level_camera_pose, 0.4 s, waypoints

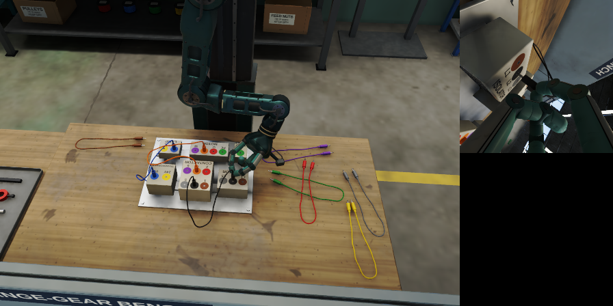R 16 918 677, -65 34 -68, -23 -94 -26, 14, tips 0 29 106, 8 4 148, -7 4 148. Base. Camera 1866, 0 77 63, 100 0 0
R504729419435534432477406474014t500500500i500500500m500500500 B500500500

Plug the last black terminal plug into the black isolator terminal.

R504731419435536432477407473001t500501499i492496495m508496495 B500500499
